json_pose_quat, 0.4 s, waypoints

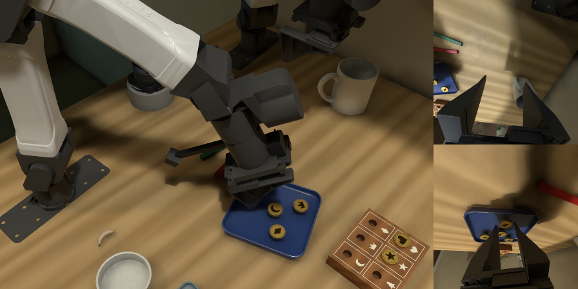R 339 -105 30, 36 24 -90, -58 82 -1, 33. L 254 155 154, -2 4 -100, 1 100 4, 75. Camera 555 -460 582, -43 54 -72, 78 63 0
{"right": {"position": [0.339, -0.105, 0.030], "rotation": [0.212, -0.295, 0.930, 0.062], "gripper": 0.033}, "left": {"position": [0.254, 0.155, 0.154], "rotation": [0.009, -0.004, -1.000, -0.020], "gripper": 0.075}}

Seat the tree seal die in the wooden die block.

{"right": {"position": [0.339, -0.105, 0.026]}}
